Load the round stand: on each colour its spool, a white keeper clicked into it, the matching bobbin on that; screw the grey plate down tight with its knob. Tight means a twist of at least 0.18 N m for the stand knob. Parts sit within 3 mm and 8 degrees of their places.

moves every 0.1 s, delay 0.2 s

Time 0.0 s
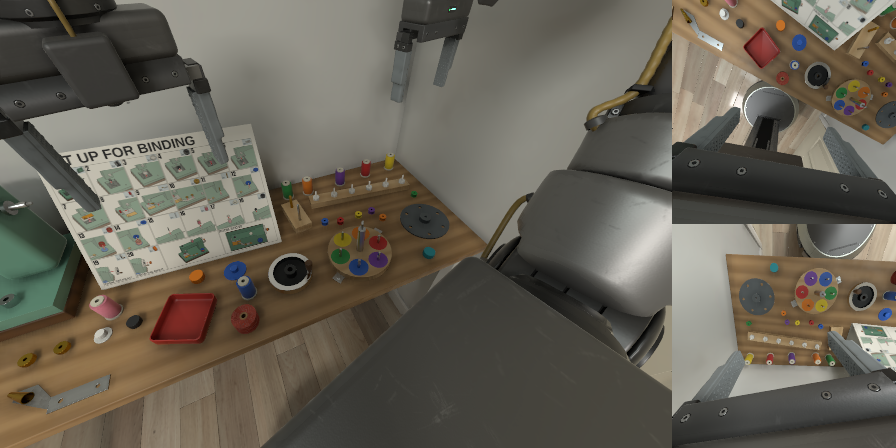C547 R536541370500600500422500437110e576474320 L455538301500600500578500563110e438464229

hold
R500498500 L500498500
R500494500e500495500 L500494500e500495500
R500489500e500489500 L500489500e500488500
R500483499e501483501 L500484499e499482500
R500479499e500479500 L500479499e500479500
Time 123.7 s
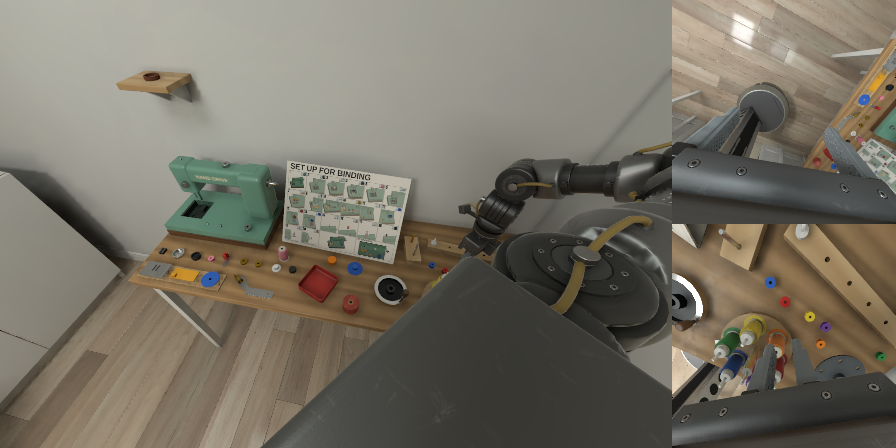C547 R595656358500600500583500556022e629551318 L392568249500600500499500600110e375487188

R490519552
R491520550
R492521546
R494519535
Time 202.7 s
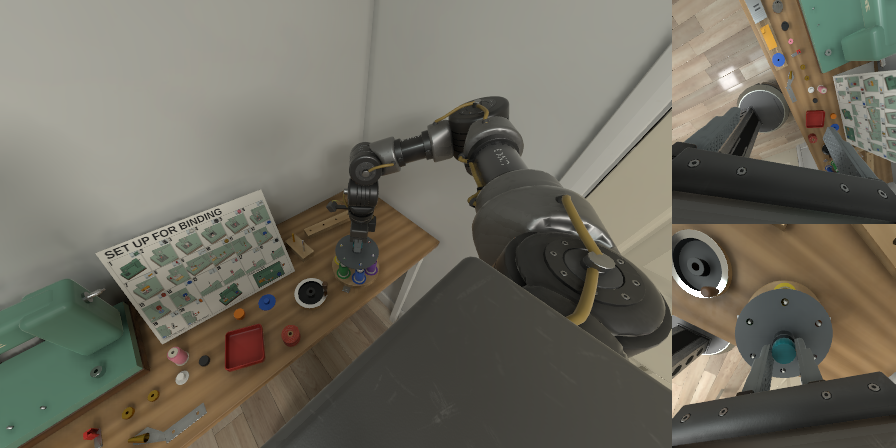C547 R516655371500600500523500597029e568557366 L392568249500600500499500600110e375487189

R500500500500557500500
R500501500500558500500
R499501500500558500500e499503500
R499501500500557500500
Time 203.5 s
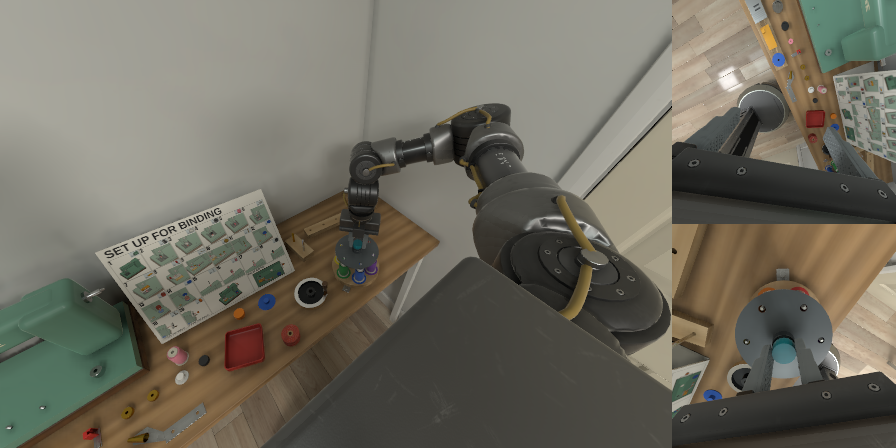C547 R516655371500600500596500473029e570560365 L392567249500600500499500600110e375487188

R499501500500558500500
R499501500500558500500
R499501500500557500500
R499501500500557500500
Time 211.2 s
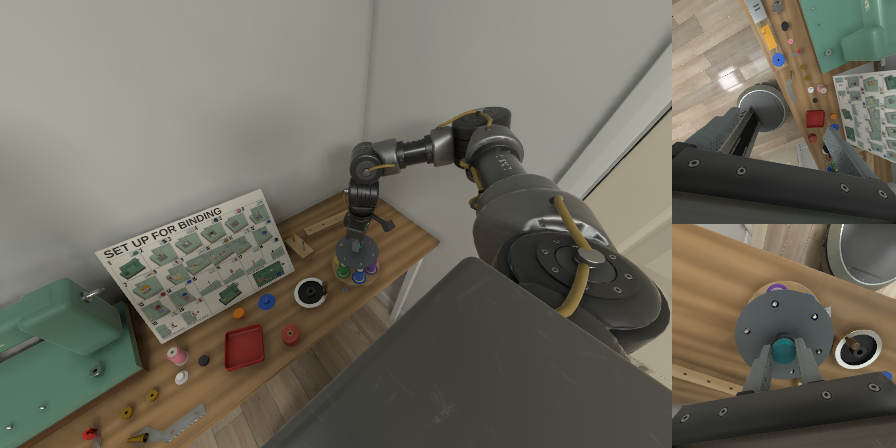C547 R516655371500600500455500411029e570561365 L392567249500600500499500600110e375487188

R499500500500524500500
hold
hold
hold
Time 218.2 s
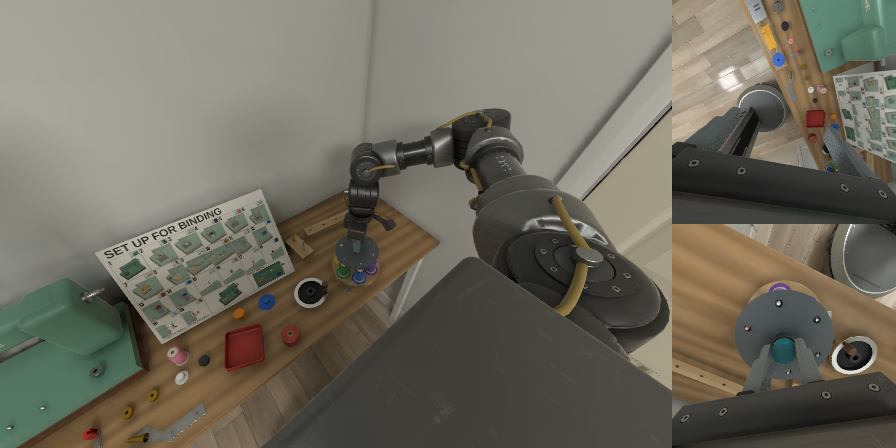C547 R516655371500600500464500407029e570562365 L392567249500600500499500600110e375487188

R499500500500544500500
R499500500500523500500
hold
hold
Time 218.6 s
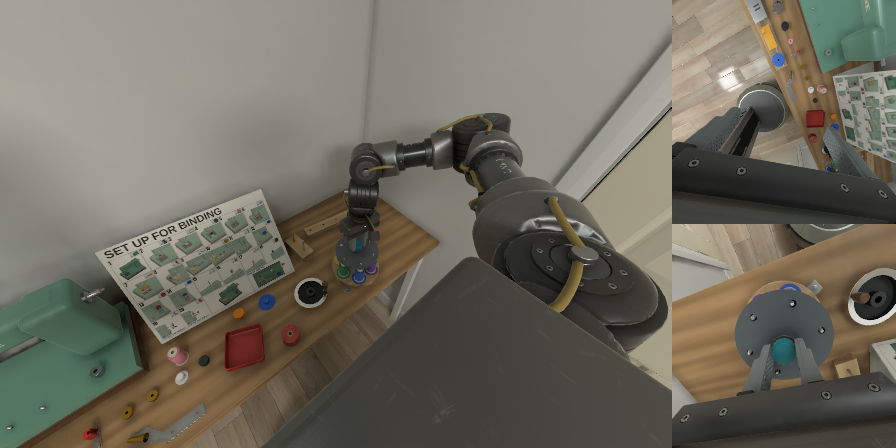C547 R516655370500600500414500450029e571563364 L392567249500600500499500600110e375487188

hold
R499500500500500500510
R499500500500500500509
hold
hold
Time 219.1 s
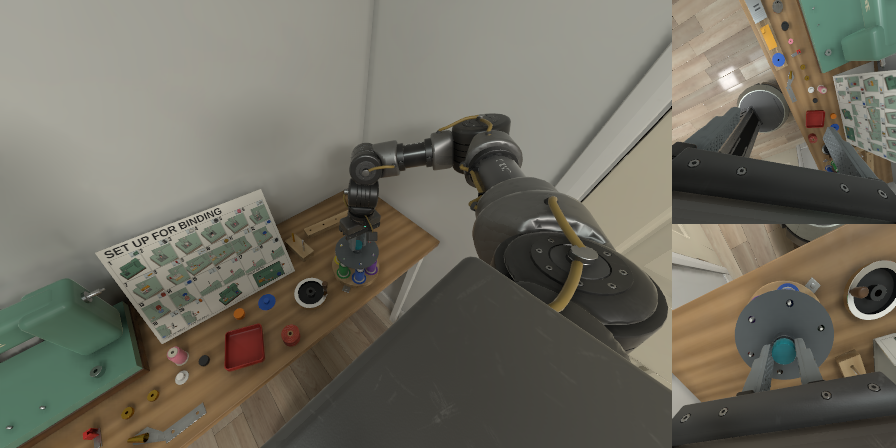C547 R516655371500600500412500452030e571564364 L392567249500600500499500600110e375487188

R500499500500488500500
R500499500500467500500e499494501
R500500500500451500500
R501500500500445500500
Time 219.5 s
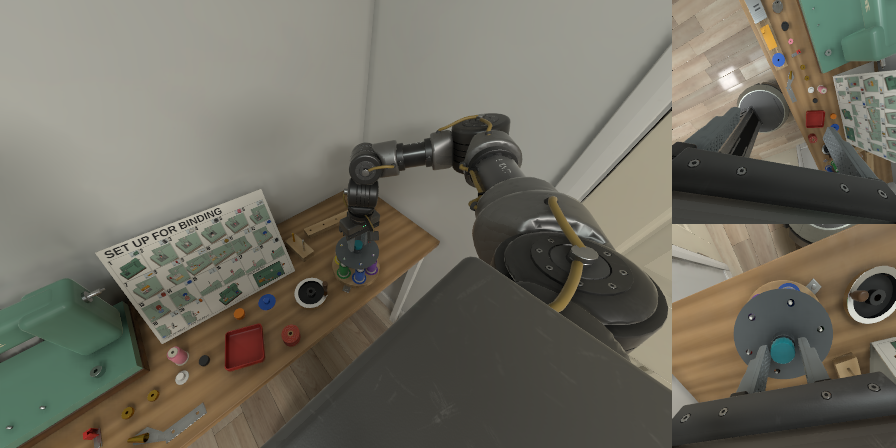C547 R515655371500600500418500442038e571564364 L392568249500600500499500600110e375487188

R500500500500445500500
R500500500500444500500
R500500500500444500500e496493502
R500500500500445500500
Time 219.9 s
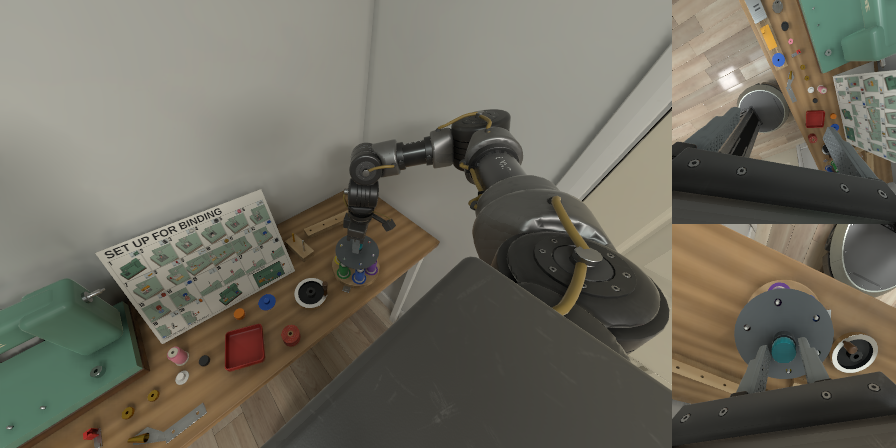C547 R516655371500600500481500402038e571562364 L392568249500600500499500600110e375487188

R500499499500444500500
R500500499500444500500
R500500500500445500500
R500500500500445500500e497494501
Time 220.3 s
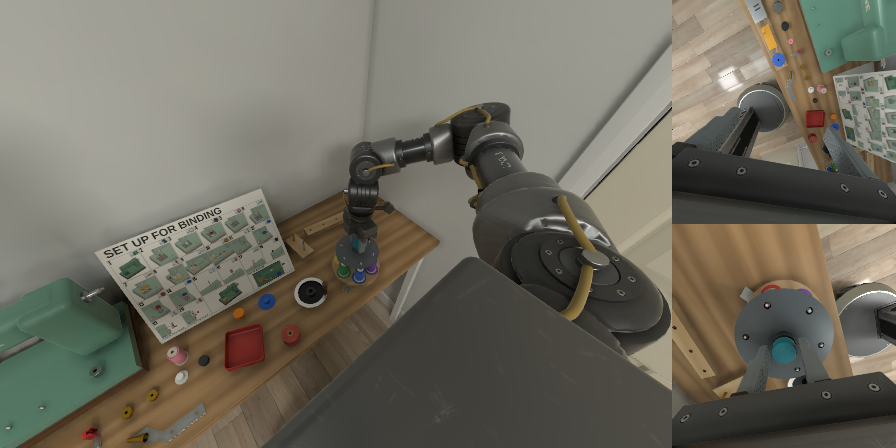C547 R516655371500600500556500417038e570559365 L392567249500600500499500600110e375487188

R500500500500444500500
R500500500500444500500
R501500500500445500500
R501499500500445500500
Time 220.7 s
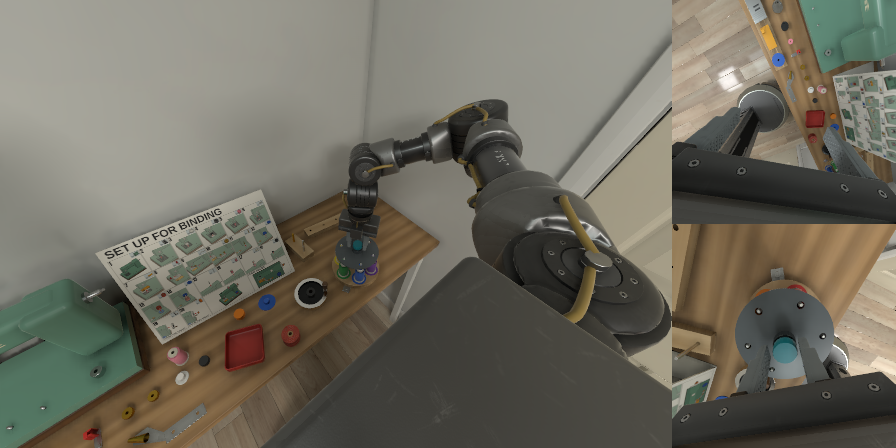C547 R515656371500600500598500481038e569558365 L392568249500600500499500600110e375487188

R500500500500444500500e497495501
R500500500500444501500
R500500500500444501500
R501500500500445500500e497493501
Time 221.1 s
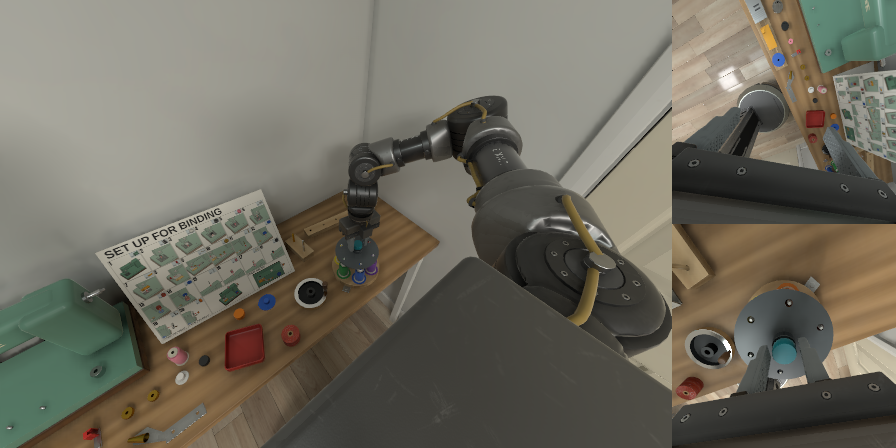C547 R515655371501600500583500556038e568557366 L392568249500600500499500600110e375487188

R500500500500444500500
R499499500500444500500
R500500499500444500500
R500500500500444500500
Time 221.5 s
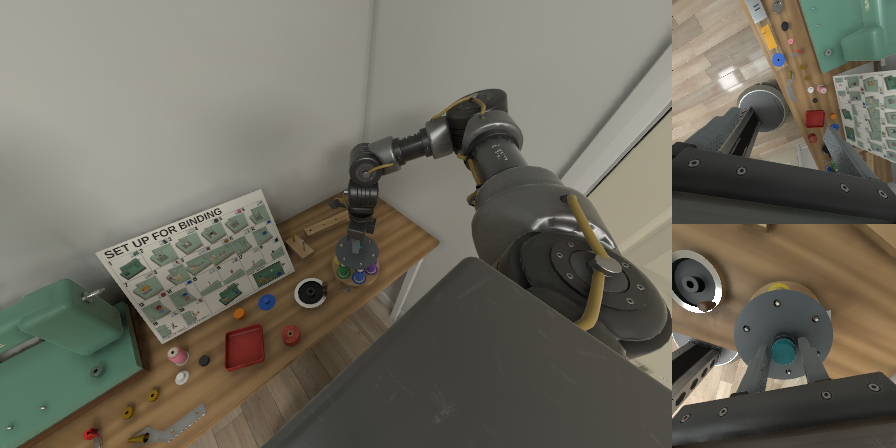C547 R516655371500600500520500598038e567554366 L392568249500600500499500600110e375487188

R500500500500445500500e496493501
R500499500500444500500
R500499500500456500500
R500500500500477500500
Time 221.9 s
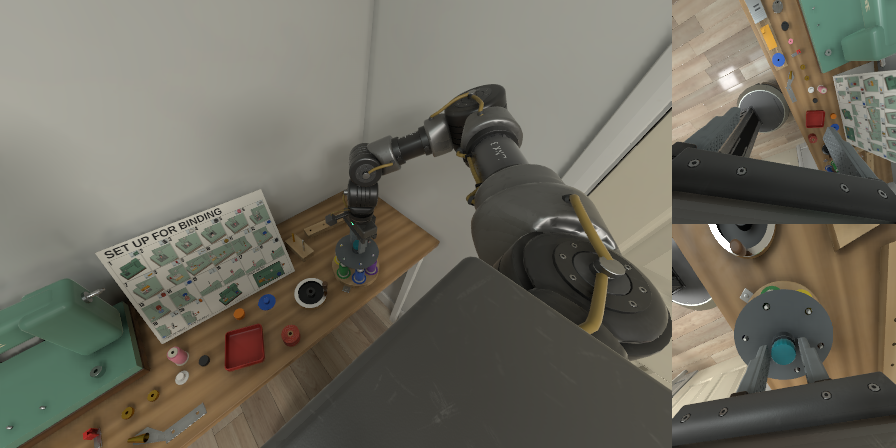C547 R516655371500600500445500584038e566553366 L392568249500600500499500600110e375487188

R500500500500493500500
hold
R500500500500500500480
R500500499
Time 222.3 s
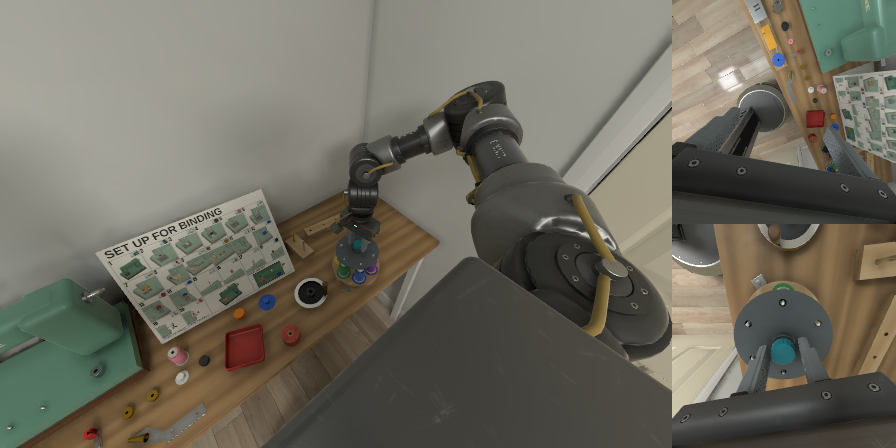C547 R516655371500600500422500563038e565551366 L392568249500600500499500600110e375487188

hold
hold
R499500500500512501500
R499500500500533500500
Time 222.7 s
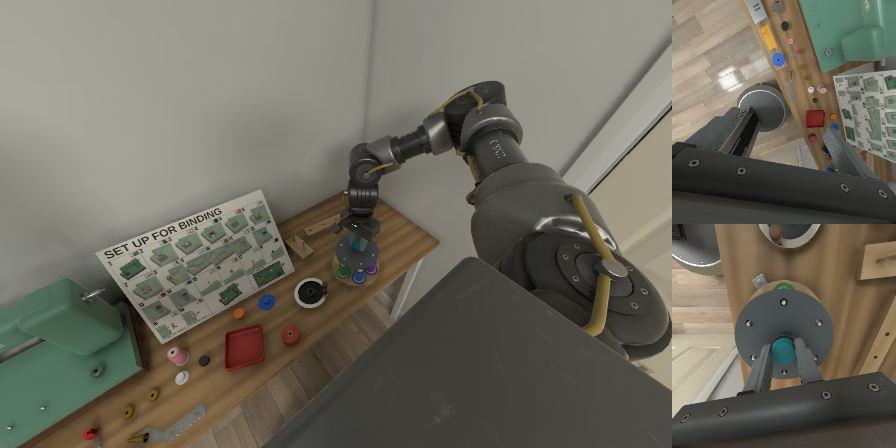C547 R516655371500600500422500563028e565551366 L392568249500600500499500600110e375487188

R499500500500549500500
R500500500500555500500e502503500
R499500500500556500500
R500500500500556500500
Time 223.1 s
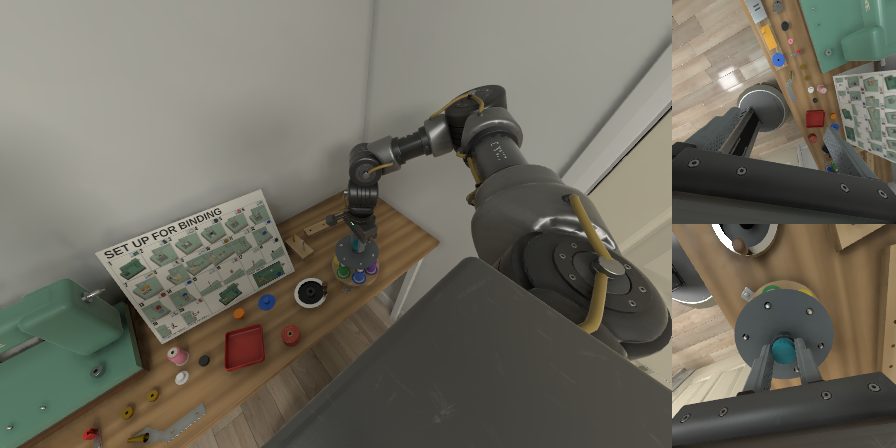C547 R516655371500600500460500592028e566553366 L392568249500600500499500600110e375487188

R499500500500556500500
R499500500500556500500
R499500500500556500500e503504499
R499500500500556500500
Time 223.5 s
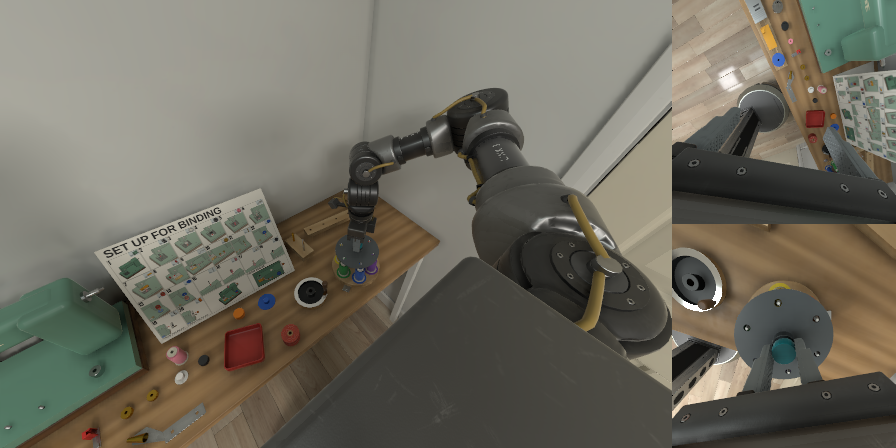C547 R516655371500600500537500593028e567554366 L392567249500600500499500600110e375486188

R499500500500555500500
R499500500500555500500e503504499
R499500500500556500500
R499500500500556500500
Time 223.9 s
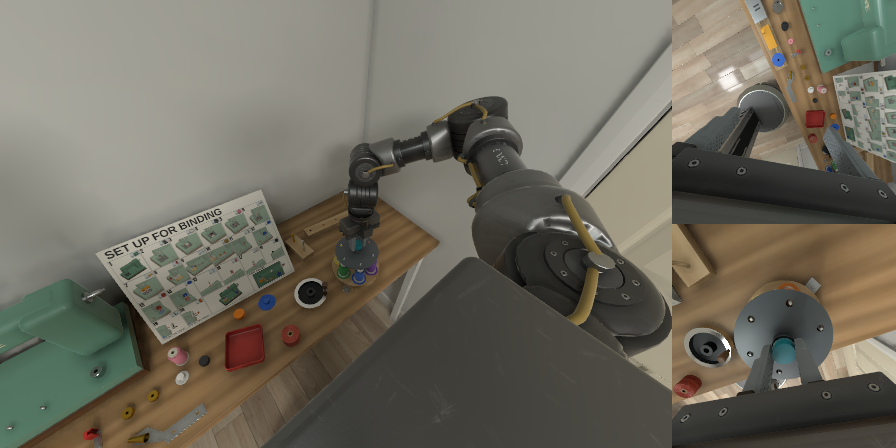C547 R516656371500600500592500540028e568557366 L392568249500600500499500600110e375487189

R499500500500556500500e500503500
R499500500500557500500
R499500500500556500500
R499500500500555500500
